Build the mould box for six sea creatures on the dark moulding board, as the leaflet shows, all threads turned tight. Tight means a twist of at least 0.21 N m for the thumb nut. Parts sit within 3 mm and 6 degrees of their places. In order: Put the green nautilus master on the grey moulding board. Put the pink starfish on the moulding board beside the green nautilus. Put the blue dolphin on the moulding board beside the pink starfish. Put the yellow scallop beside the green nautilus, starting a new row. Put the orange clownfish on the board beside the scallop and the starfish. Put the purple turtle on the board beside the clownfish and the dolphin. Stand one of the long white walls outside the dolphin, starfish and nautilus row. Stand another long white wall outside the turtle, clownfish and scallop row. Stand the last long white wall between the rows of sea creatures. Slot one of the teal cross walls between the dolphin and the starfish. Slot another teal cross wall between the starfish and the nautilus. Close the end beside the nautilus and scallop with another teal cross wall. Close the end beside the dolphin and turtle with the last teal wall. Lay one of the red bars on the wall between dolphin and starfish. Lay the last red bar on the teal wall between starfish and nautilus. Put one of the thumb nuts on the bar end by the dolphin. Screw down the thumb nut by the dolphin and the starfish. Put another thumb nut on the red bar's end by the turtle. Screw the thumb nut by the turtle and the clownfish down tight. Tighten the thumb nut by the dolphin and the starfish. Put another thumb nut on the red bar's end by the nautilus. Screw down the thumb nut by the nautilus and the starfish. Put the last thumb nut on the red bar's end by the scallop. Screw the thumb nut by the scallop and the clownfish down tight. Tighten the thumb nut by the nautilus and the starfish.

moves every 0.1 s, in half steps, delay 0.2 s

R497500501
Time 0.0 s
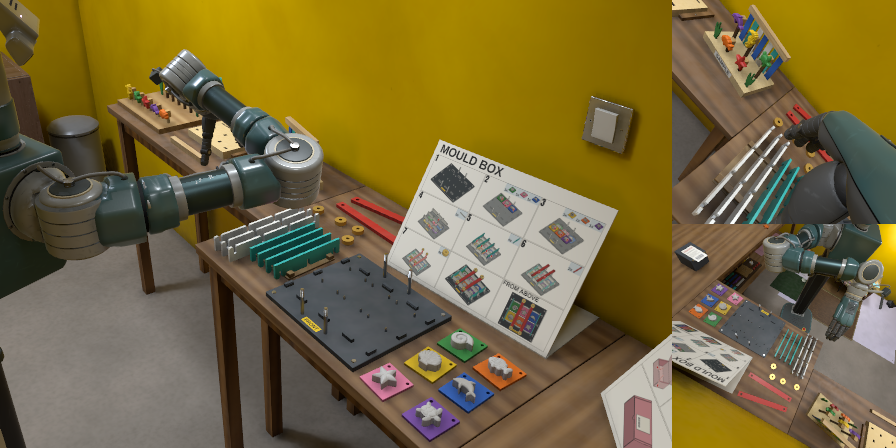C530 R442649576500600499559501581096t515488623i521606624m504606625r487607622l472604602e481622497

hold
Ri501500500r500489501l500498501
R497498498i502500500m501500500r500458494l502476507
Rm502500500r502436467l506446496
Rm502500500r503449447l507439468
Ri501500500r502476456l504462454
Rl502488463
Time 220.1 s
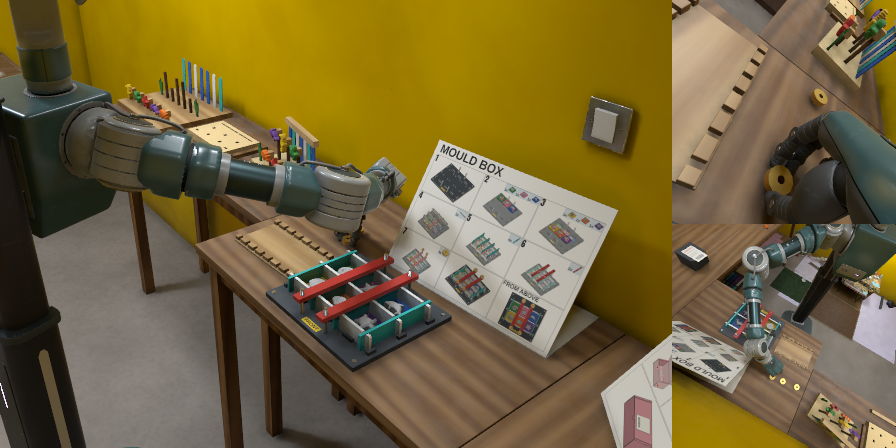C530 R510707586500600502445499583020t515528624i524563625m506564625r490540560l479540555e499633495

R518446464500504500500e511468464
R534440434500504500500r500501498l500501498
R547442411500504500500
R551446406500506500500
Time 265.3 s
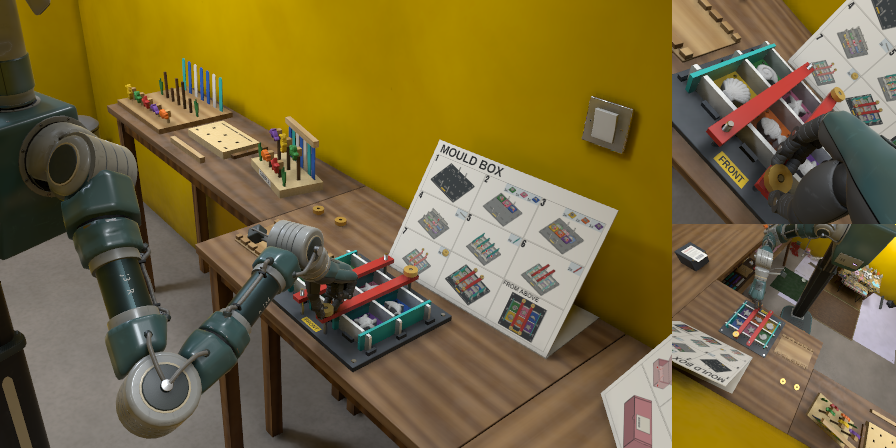C530 R497692499501600501558499581019t511530624i523565625m506565624r490543556l478542551e442663410

R497498501500542500500
R497498501500540500500
R497498501500526500500
Rt517538481
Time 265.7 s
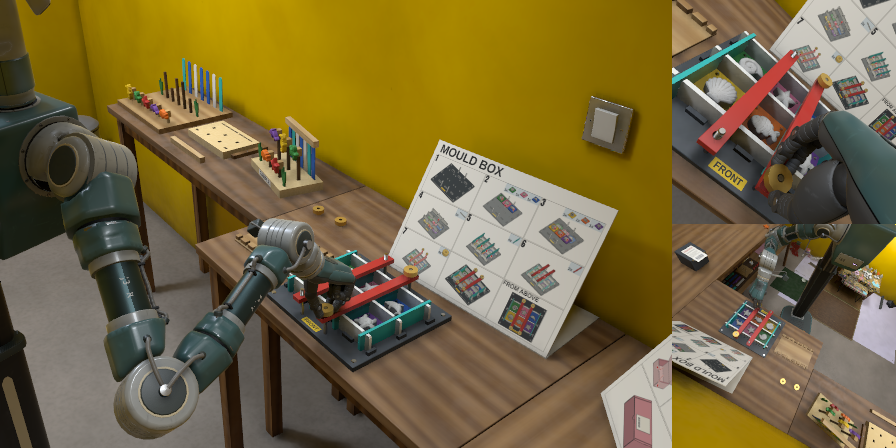C530 R497692499501600501573499568019t511530624i523565625m506565624r490543556l478542551e440666412

R498496499500504500500
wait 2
Rt511520494i498489497m500491497
Rt499500500i500499500m500499500
Rt500499500i500501500m500501500
R497498501t500499500i500502500m500501500
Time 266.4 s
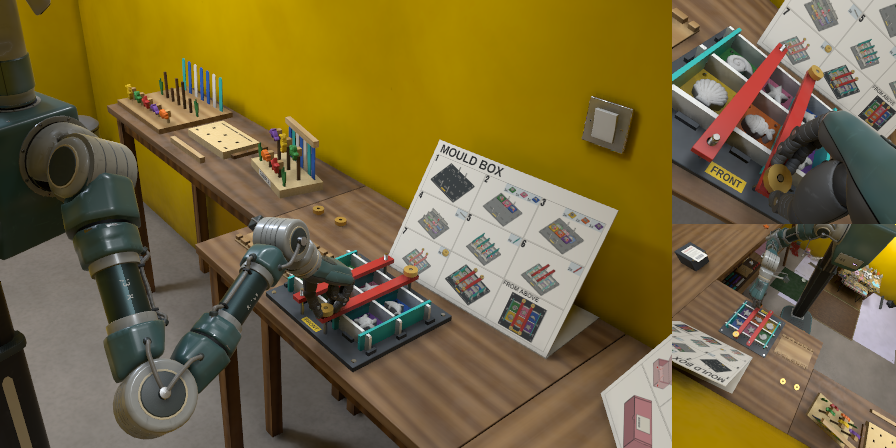C530 R497692499501600501578499563020t511530624i524565625m506566625r490543556l478542551e439668414

Rt501499500i499502500m500502500
Rt501498500i499502500m500502500
Rt503491500i500507500m500508500r500498504l500499503
Rt504492500i500507499m500507500r500499503
Rt504495500i501504500m500504500r500498507l501498506
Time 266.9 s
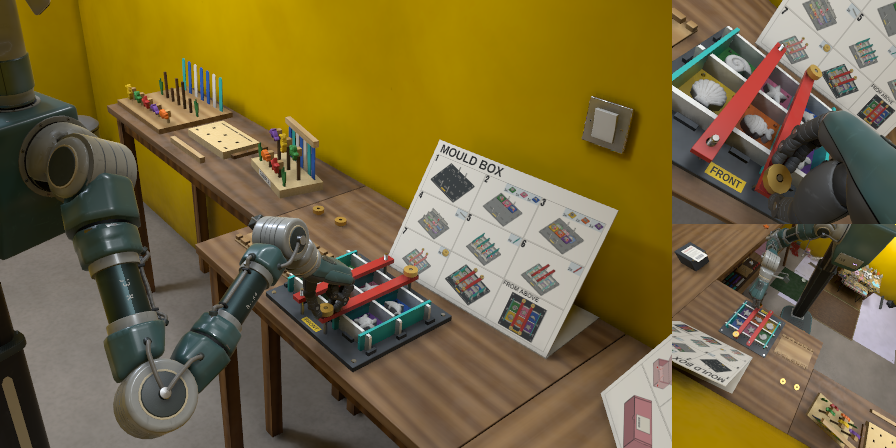C530 R497692499501600501579499562026t510527624i523568626m506569625r490543556l478542551e439668414

Rt502500500i500499500m500499500r500500504
Rt501501500r500500504l500500503
Rm500498500r500500502l500500502
Rr500500502l500500502
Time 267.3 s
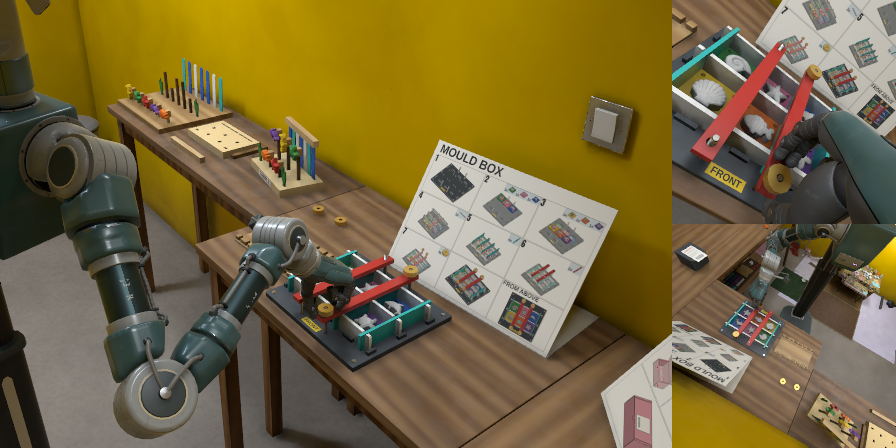C530 R497692499501600501579499562038t514520624i524574625m506574625r490541562l479539556e439668414

hold
Rr500499501
Rr500499501
hold
R499500502r500499501
R499502502
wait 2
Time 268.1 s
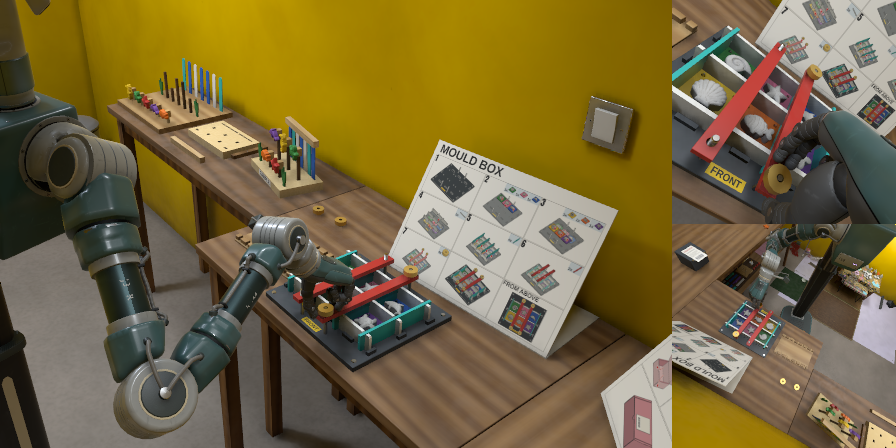C530 R497692499501600501579499562036t514521624i523572625m506572625r490540565l478539559e439668414

hold
R502478501500498500500t501502500i500498500m500499500
R507460507498492499500t501507499i500496499m500497499r500501498l501500499
R531458526498470499500t501502500i500499500m500499500r500501500l501500500
R554474545499448502500t500499500i500501500
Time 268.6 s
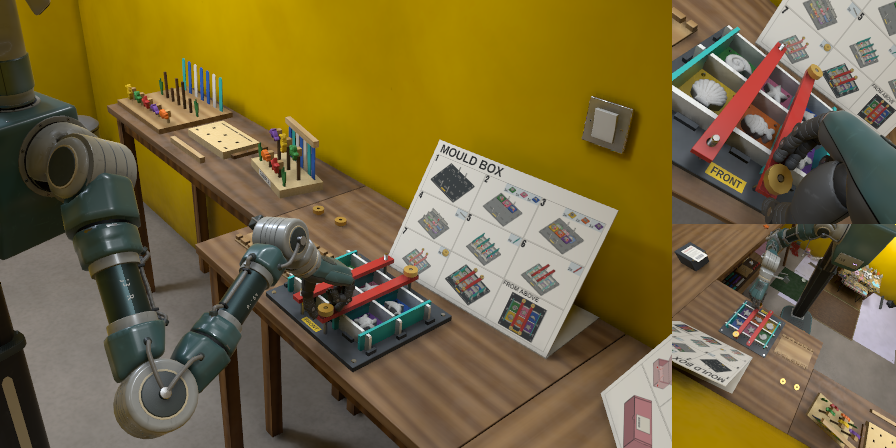C530 R497691499501600501578499562035t515521624i523572625m506572625r490540566l478540559e440668414

R573488556500432500500r500500501
R577498561502428501500
R577502561502426501500
R576500563502428501500
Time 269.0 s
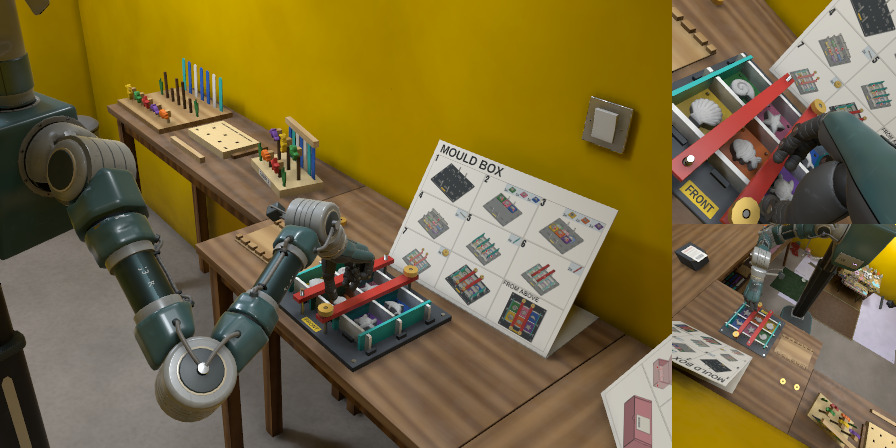C530 R507685506501600500556500583033t515523624i523571625m506571625r490541566l479540559e455659416

R570500556501434498500
R565500550502440497500
R560500547503442499500e544522616
R561498549503440499500e542522639
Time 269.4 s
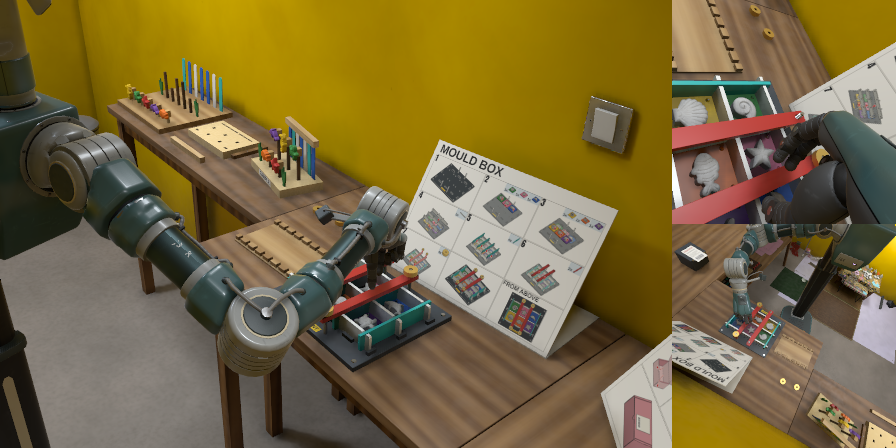C530 R522686518500600500512500599034t515522624i523571625m506571625r490540566l479540559e474648429

R558500553501440498500
R551500545499448497500
R538500533499460497500
R520500516501478498500
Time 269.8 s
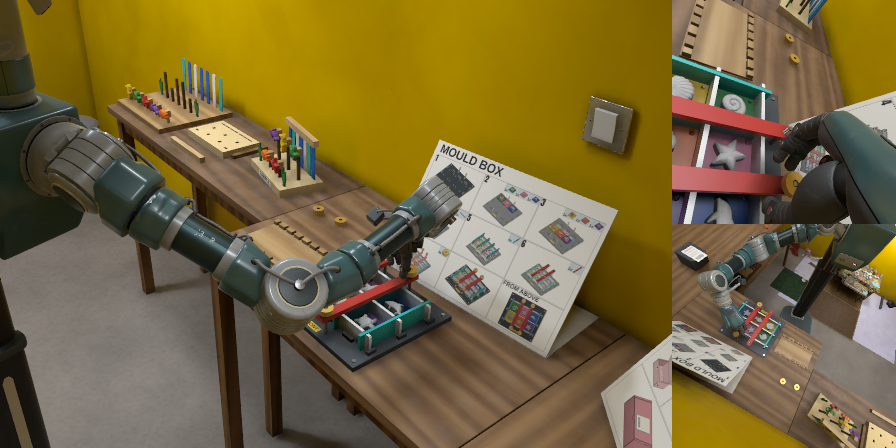C530 R535686527500600501472499596034t515522624i523571625m506571625r490540566l479540559e483651454

R507502505501492498500
hold
R497500498
hold
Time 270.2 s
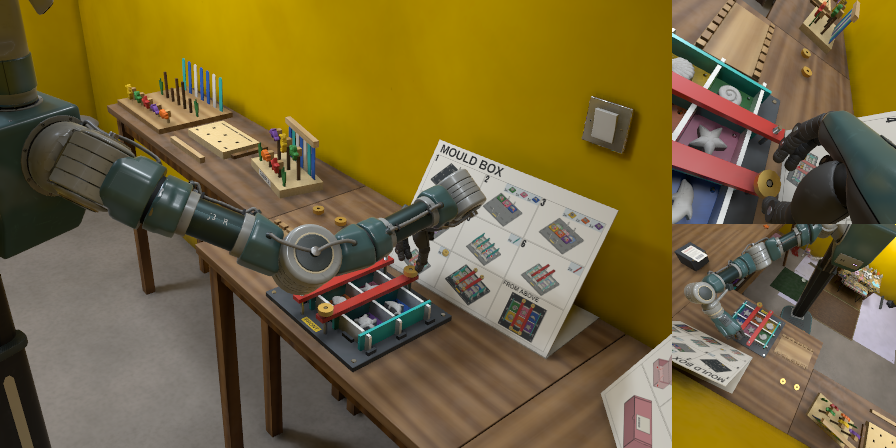C530 R541687532500600502454499589034t515522624i523571625m506571625r490540566l479540559e487647468

hold
R497498501
hold
R496502499
R496514499
R496524499
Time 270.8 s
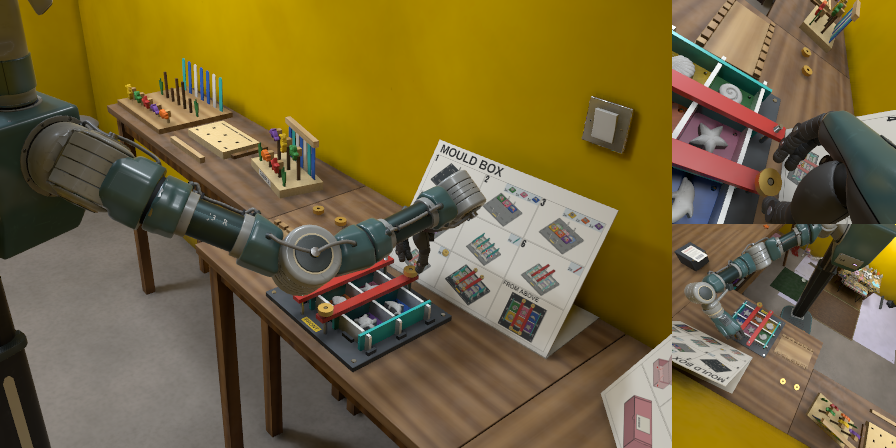C530 R541687532501600502455499589034t515522624i523571625m506571625r490540566l479540559e487647468

R496524499
R496516499
hold
hold
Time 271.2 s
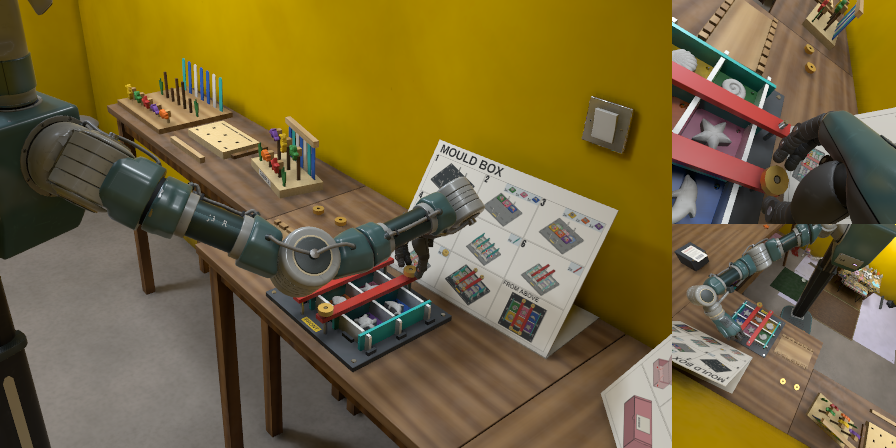C530 R541691532501600502455499589034t515522624i523571625m506571625r490540566l479540559e486648468

R498498499
hold
hold
R496498499
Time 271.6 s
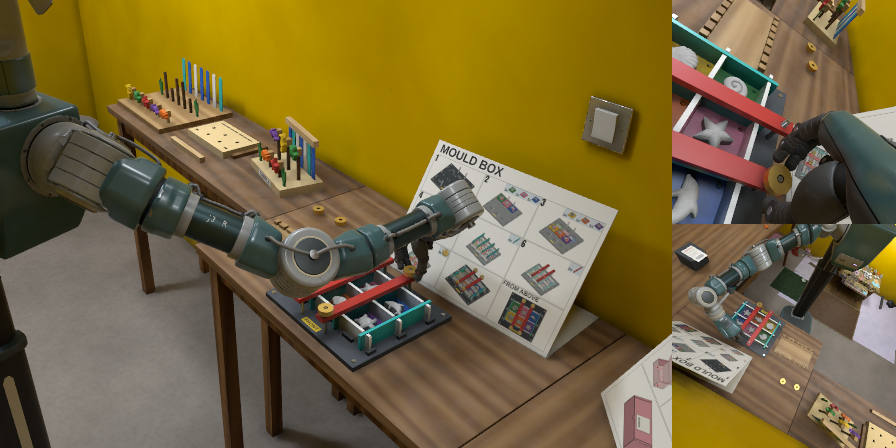C530 R541692532501600502455499589034t515522624i523571625m506571625r490540566l479540559e486648468

hold
R500498500
R513498506t500505500i500498500m500498500r500500499
R520498516500498500500t500500501i501500500m500500501r500499500
R513496526t500505500i500498500m500498500r500500499
R494496523t500499500i501500500m500501500r500500501
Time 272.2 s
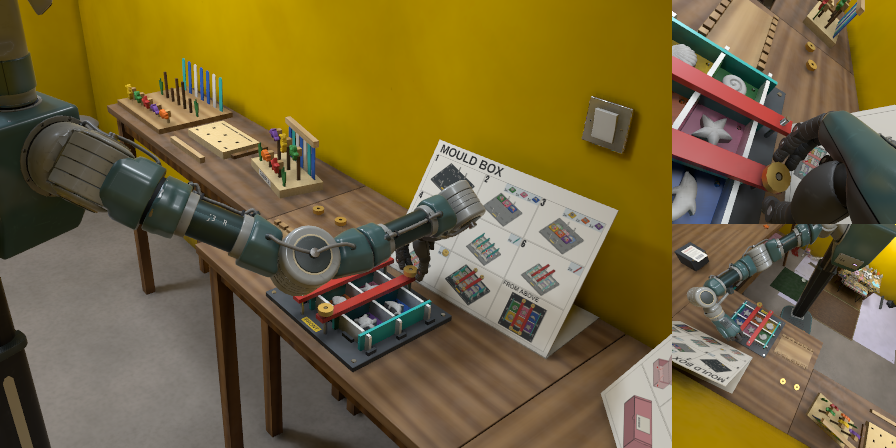C530 R542692532501600502455499589033t515523624i523571625m506571625r490540566l479540559e487648470

R461498497i499500500
R436500470i500501500m500501500
R447500451
R481498450t509504500
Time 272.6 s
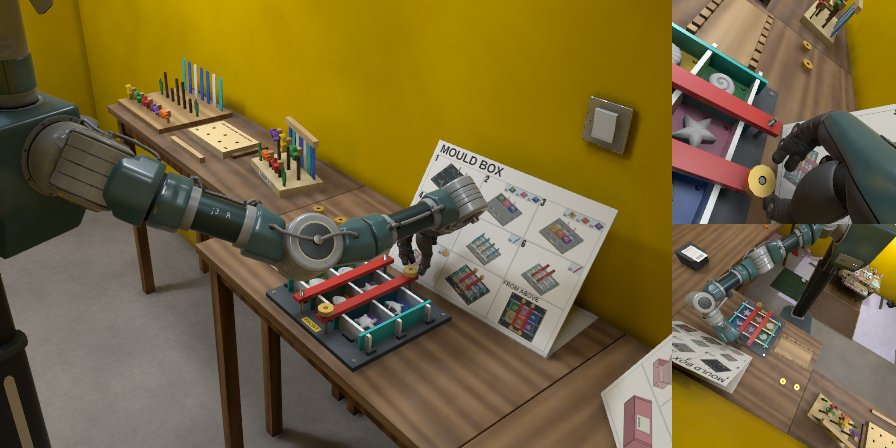C530 R542692536501600502454499589032t513523624i524570625m506571625r490540566l479540559e487647473

R530498477
R560500512t501501500
R559498531m499496499
R527496528t499500500m499492498
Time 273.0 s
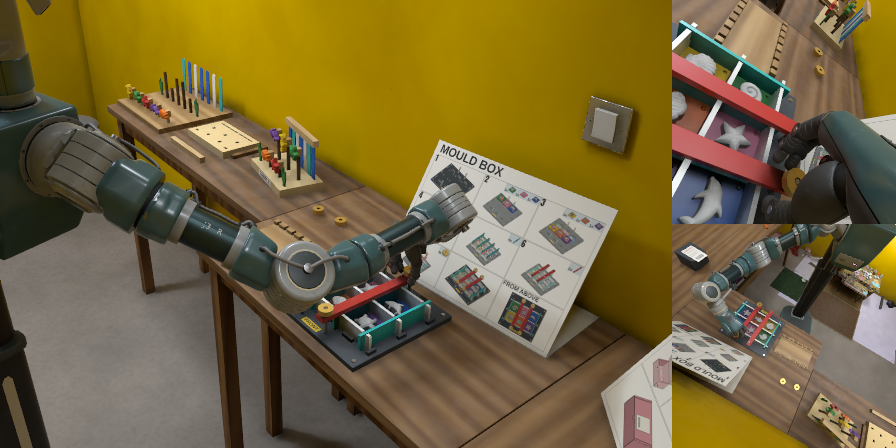C530 R538692528501600502454499589034t515523624i524571625m507574626r490540566l479540559e485650463

R491496513i499494499m500497499
R468496497m500499500
R468496490i500499500m500501500
R479500492
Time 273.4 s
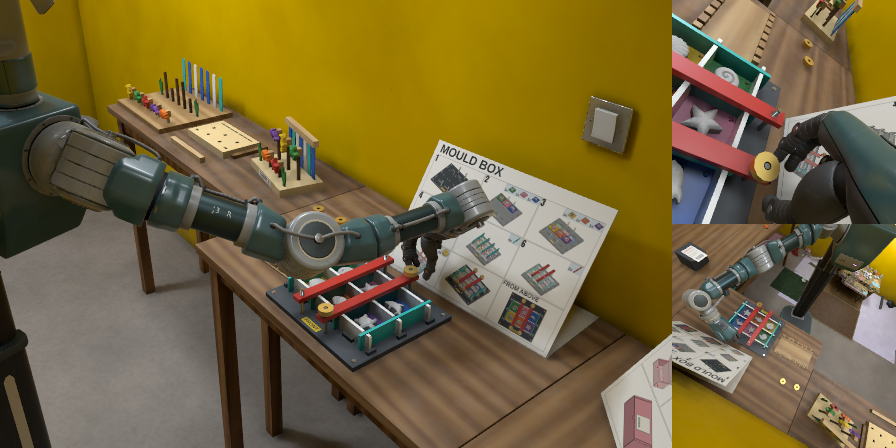C530 R545693534500600502454499589031t515523624i524571625m506570625r490540566l479540559e487645474

R490500498
hold
hold
hold
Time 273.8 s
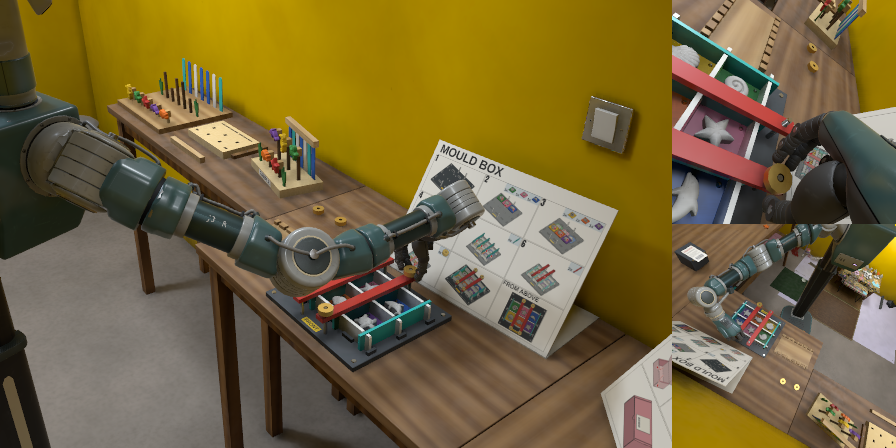C530 R541692532501600502454499589032t515523624i524570625m506570625r490540566l479540559e486649469

hold
hold
R495498497
R495496497
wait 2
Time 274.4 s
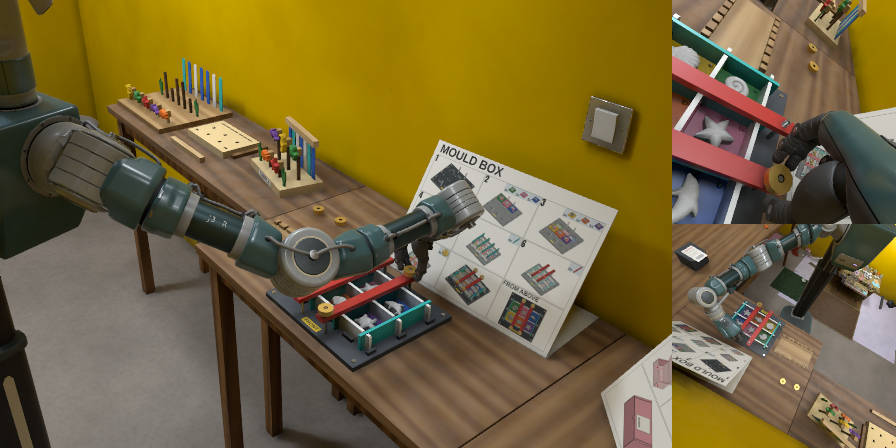C530 R541692532501600502454499589032t515523624i524570625m506570625r490540566l479540559e486649469

hold
Rt500504500i500496500m500496500
Ri500495500
Rt500504500i500495500m500496500
R496498499t500504500i500495500m500501500
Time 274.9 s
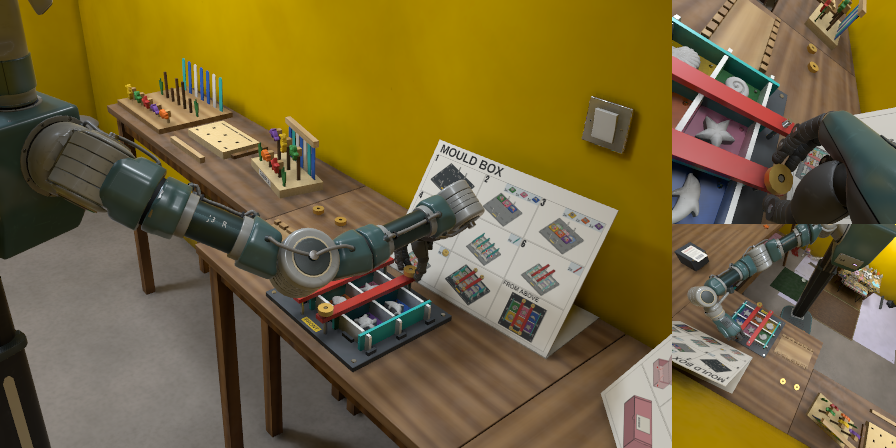C530 R541692532501600502454499589028t515525624i524568625m506569625r490540566l479540559e486649468

Rt500504500i499500500m500501500
Rt501510498i499495499m500495499r500500499
Rt502523492i498488496m500488496r500500497l500500498
Rt504535484i497480492m499482492
Rt504535483i497480492m499482492r500500497l500500497
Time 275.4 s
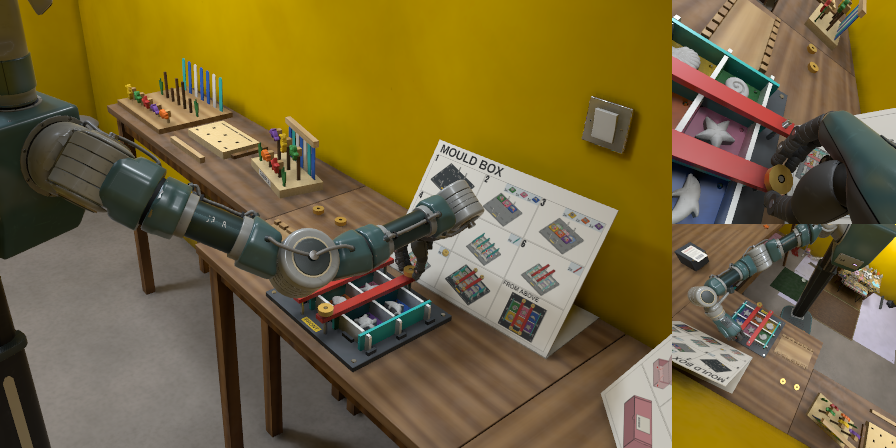C530 R541692532501600502454499589023t515529624i524566626m506568625r490540566l479540559e486649468

Rt504535483i497479492m499481492r500500497
Rt504535484r500500497l501500498
Rr500500497l501501498
Ri497480493r500500497l500501498
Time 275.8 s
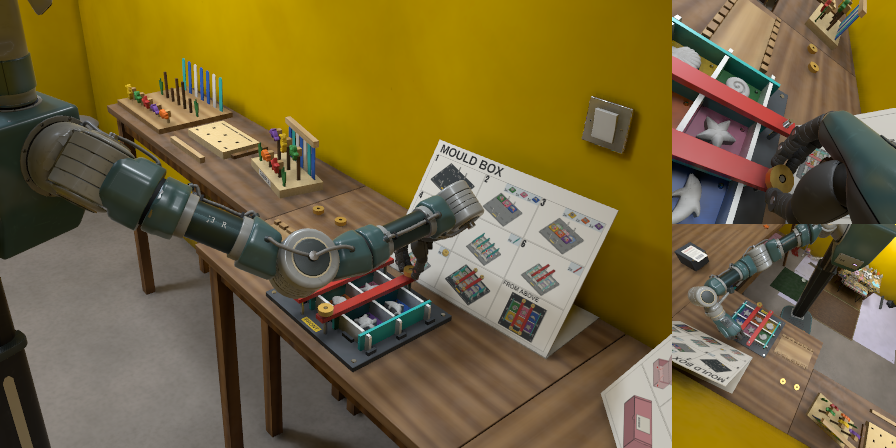C530 R541692532501600502454499589019t516531624i524564625m506566625r490540562l479540556e486649468

R497498501500502500500
R497498501500516500500r500501497l500500498
R497498501500536500500
R497498501500548500500t503536483l500501498
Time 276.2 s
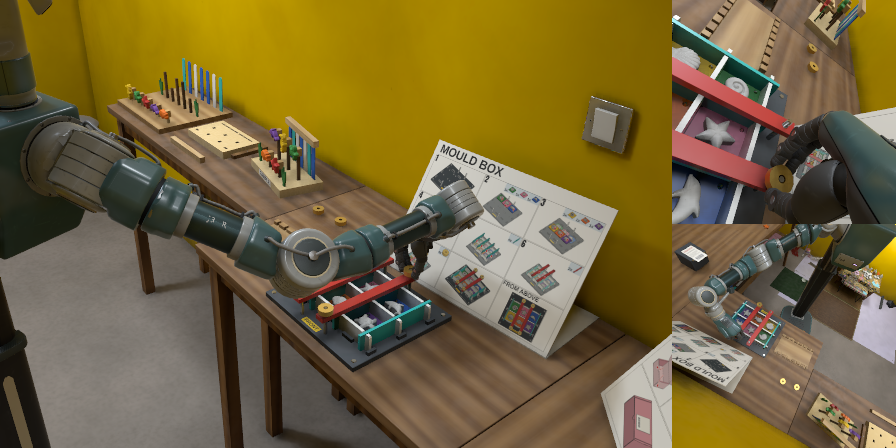C530 R541692532501600502455499589019t516530624i524563625m506565625r491540559l479541554e486649468

R497498501500552500500r499501499e487516449
R500498500500552500500
R500498500501552498500
R500498500501552498500t507536483i497482493r500502499
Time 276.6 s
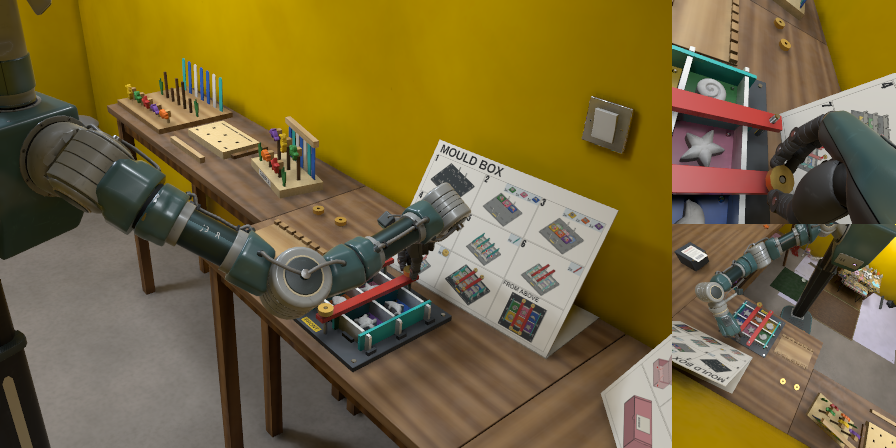C530 R540692532500600501484499599019t512530624i524562625m506566625r490541557l478541551e483652460

R500498500501552498500
R500498500500552500500
R501498498500552500500
R501498498500552500500t509536483
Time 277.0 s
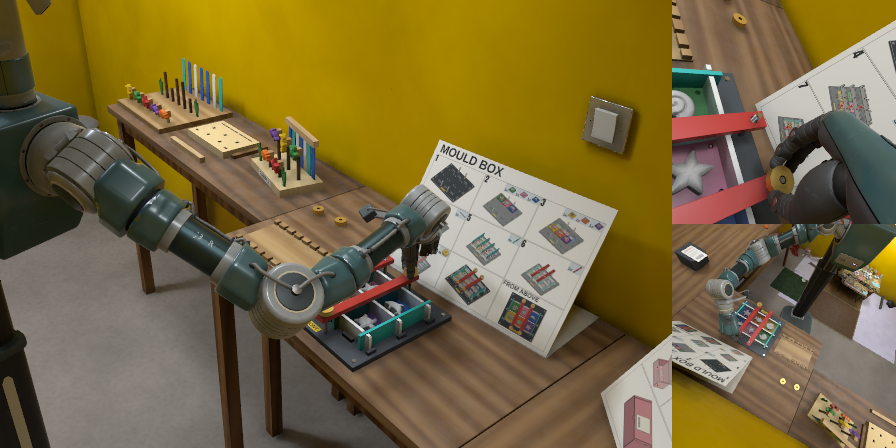C530 R540692532501600502519498598019t512530624i524562625m506566625r490543556l478542551e481654451

R501498498500552500500
R501498498501538498500
hold
R501498498498506499500
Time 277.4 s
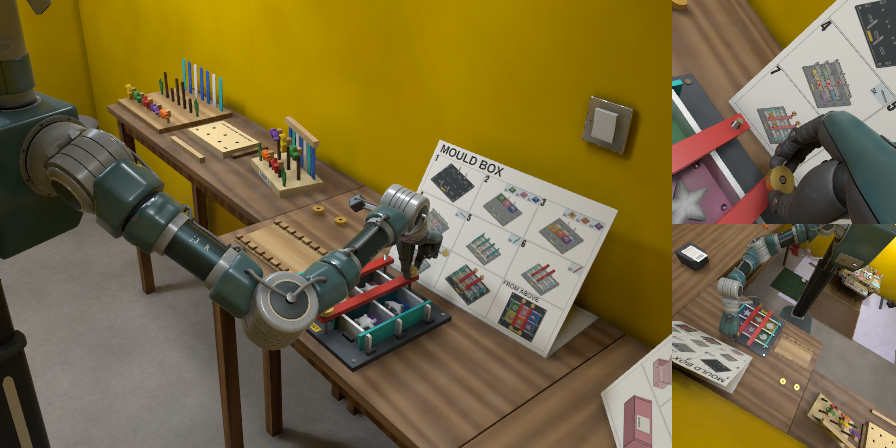C530 R540692532500600502550498587019t512530624i524562625m507566625r490543556l478542551e478656447

hold
Rt510536483
R501498498500508500500
R501498498500526500500
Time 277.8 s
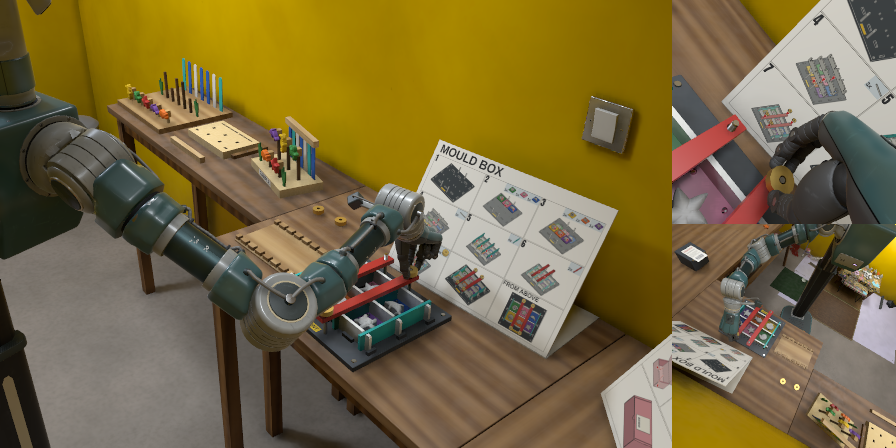C530 R540692532500600501553499585019t512530624i524562625m507566625r490543556l478542551e478656447

R499498497500536500500
R499498497499526497500
hold
R501498496500504500500
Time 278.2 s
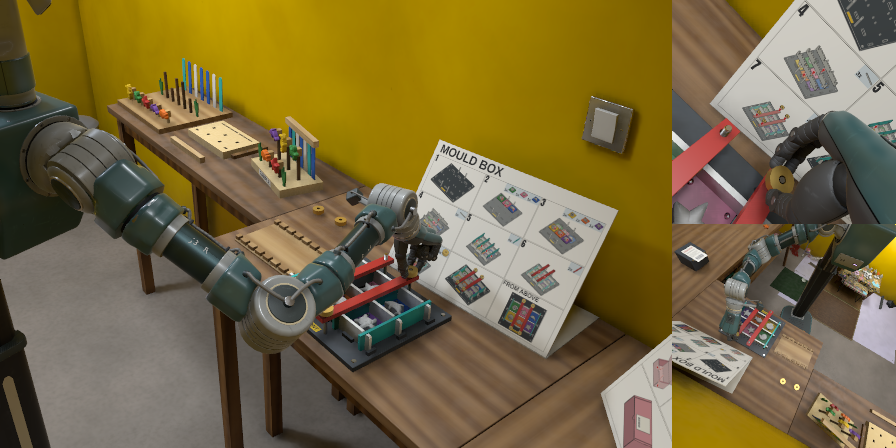C530 R540692532500600502566499575019t514530624i524562625m506566625r490543556l478542551e477657446

hold
hold
R499498497498514499500
R499498497498530499500
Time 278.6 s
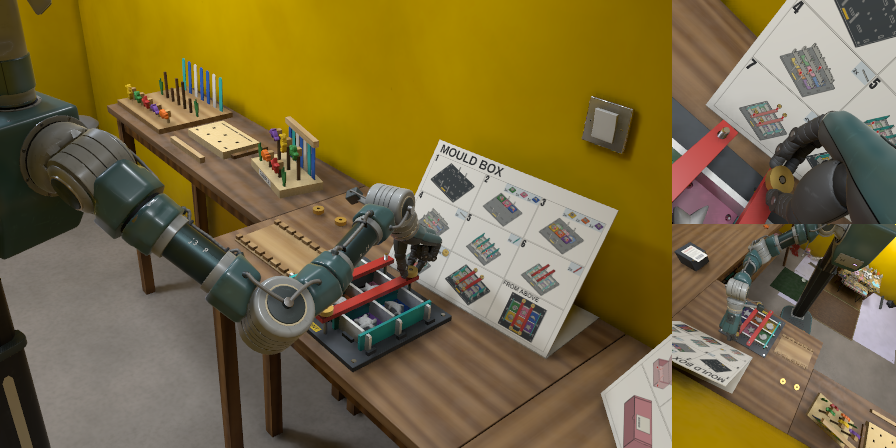C530 R540692532500600502567498574019t514530624i524562625m507566625r490543556l478542551e477658446

R499498497498540499500
R499498497500542500500
R501498496500532500500t510536483m499480491
R501498496
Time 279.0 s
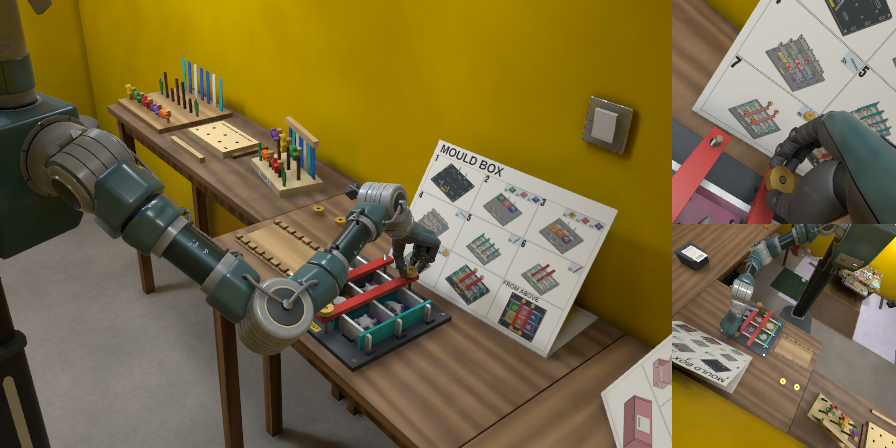C530 R540692533501600502580499561019t514530624i524562625m507566625r490543556l478542551e476659448

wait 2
Rt506523492i497489496m498487495
Rt501504499i499498499m499498499
Rt500499500i500501500m500501500
Rt500499500i500501500m501501500
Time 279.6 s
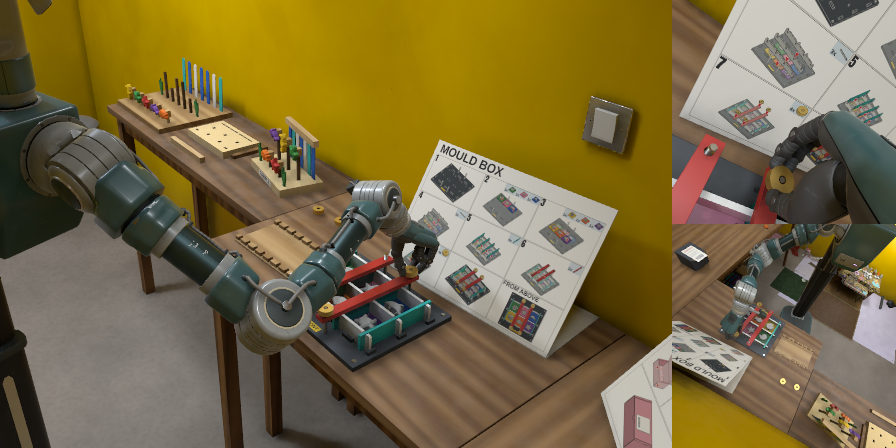C530 R540692533501600502585499553019t514530624i524562625m507566625r490543556l478542551e476661449

Rt500499500i500502500m500501500
Rt500498500i500502500m500502500
Rt500492500i499507500m499507500r500498502l500499501
Rt501492500i499508500r500497504l501497503
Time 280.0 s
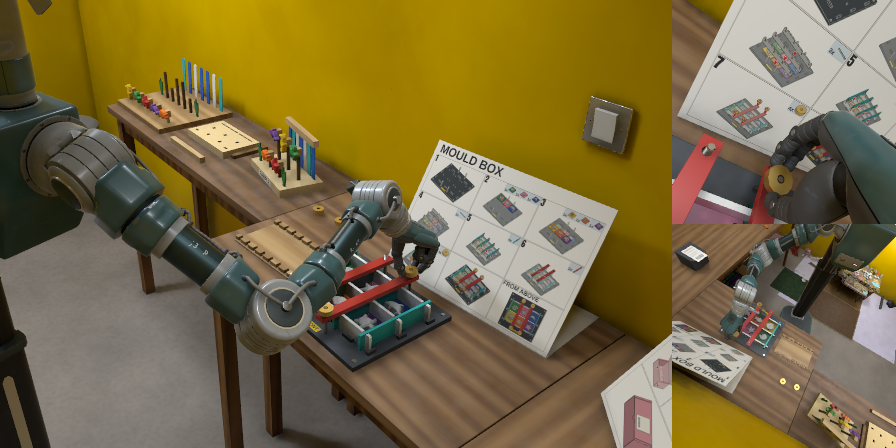C530 R540692532501600502585499552025t514527624i525565625m508569625r490543556l478542551e476661449

Rt501495500i499508500m499503500r500498506l500498505
Rt501499500i499502500m499499500l500499503
Rt500501500r500500503l500500502
Ri500498500m500498500r500500502l501500502
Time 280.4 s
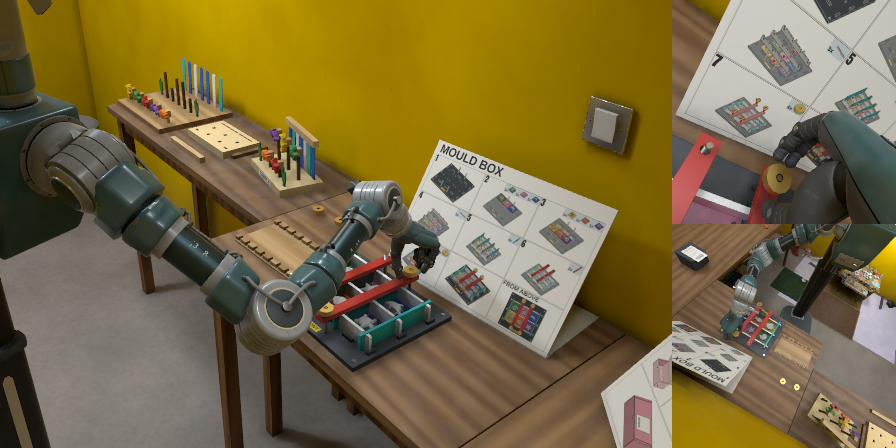C530 R540692532501600502586499552039t515520624i524574626m507574625r490540561l478539555e476661449

Rt500501500m500499500r500500502
Rr500500502
Rr500500502l500500502
R497496501t500498500i500502500m500502500r500500502
R494482505500496500500t500497500i500503500m500503500l500500502
R490464515500490500500
R475462546500472500500
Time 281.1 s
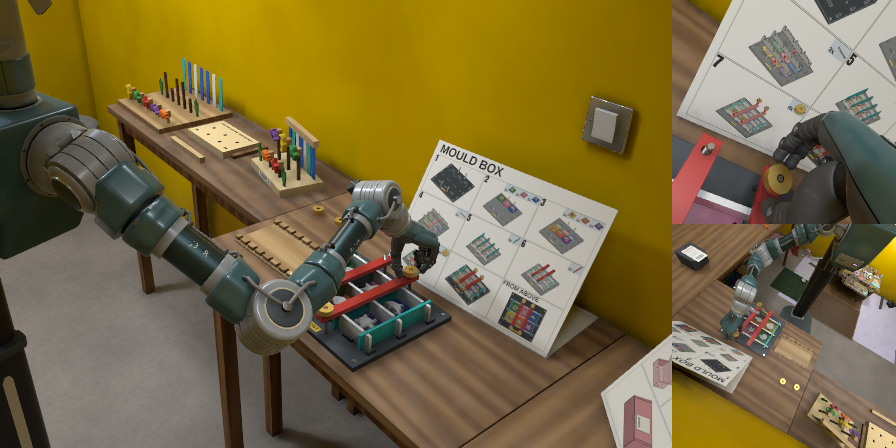C530 R540692532501600502586499552036t515521624i524573626m506573625r490540565l479539559e476661449

R459474584500450500500
R446490609500436500500
R443496617500430500500
R442498618500430500500
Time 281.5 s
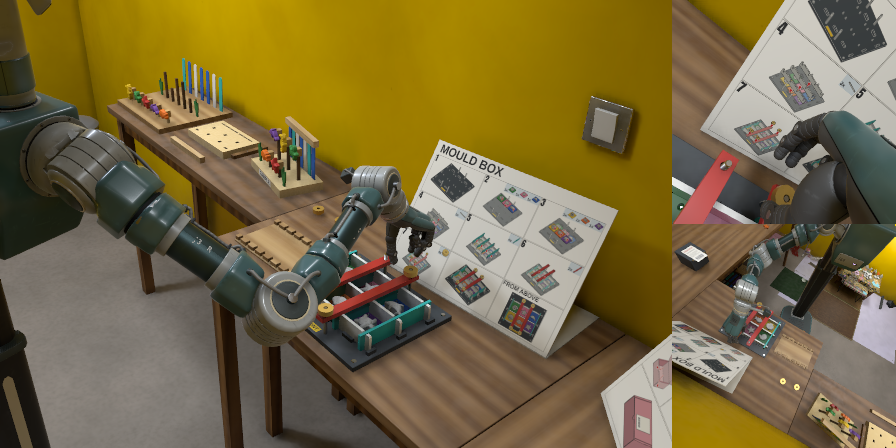C530 R536686541500600501575499566042t515518624i524575626m506575625r490540566l479539560e478659454

R443498617501430498500
R442504615501440498500
R443512614503452499500
R443520614502470501500
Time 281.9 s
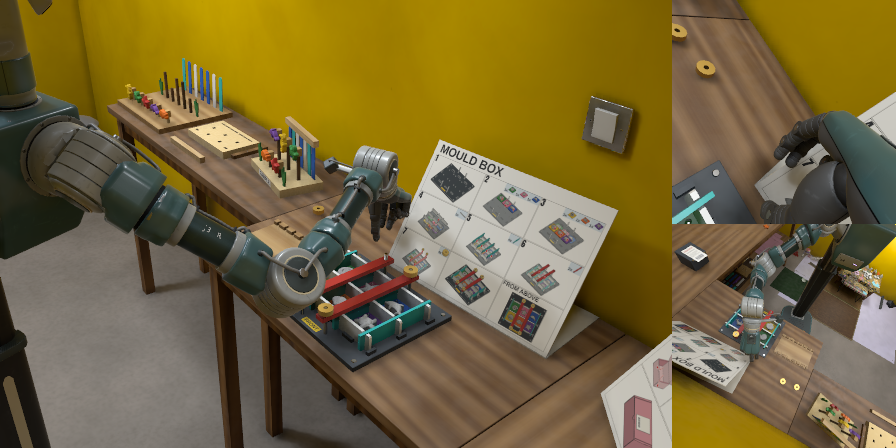C530 R526686564500600501536499593042t515518624i524575626m506575625r490540566l479539560e480659472

R444528612500484500500
R445534610501494498500
R447538607501498498500
R454536590
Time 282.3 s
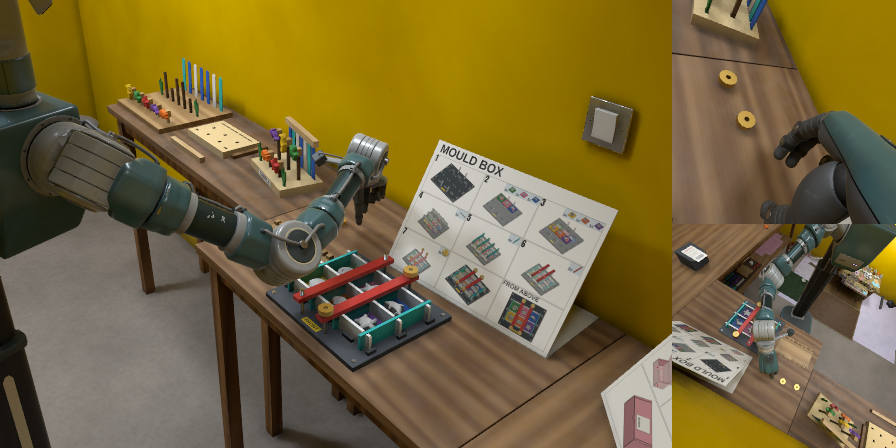C530 R516689585499600501513499599042t515518624i524575626m506575625r490540566l479539560e477658492

R465532568
R479526537
R491518513
hold
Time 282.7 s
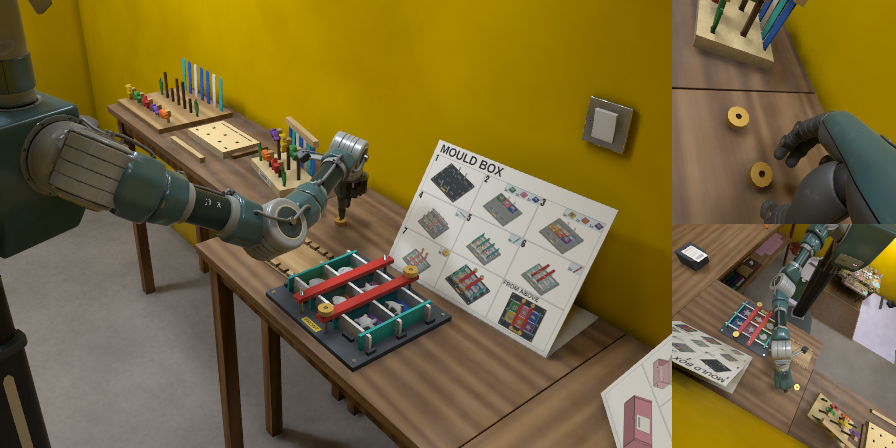C530 R507698606499600501511499599042t515518624i524575626m506575625r490540566l479539560e471656508

hold
hold
R497518498
R497534498
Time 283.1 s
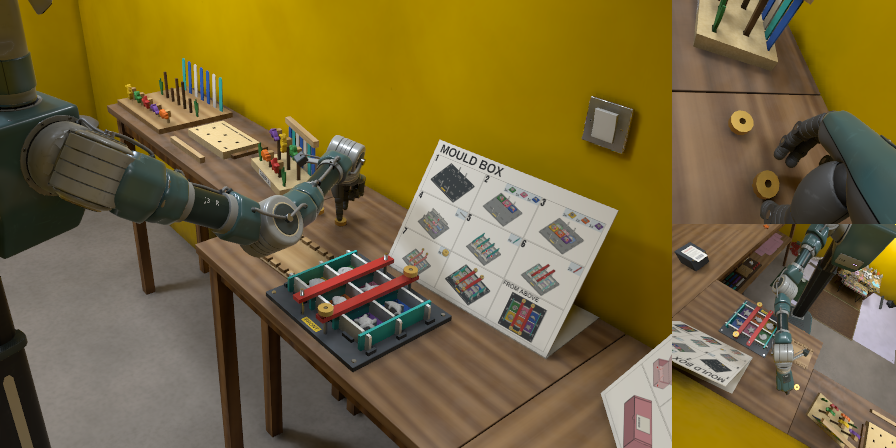C530 R506700608500600501511499599042t515518624i524575626m506575625r490540566l479539560e469656510

R497538498
R498524499
hold
R498502499
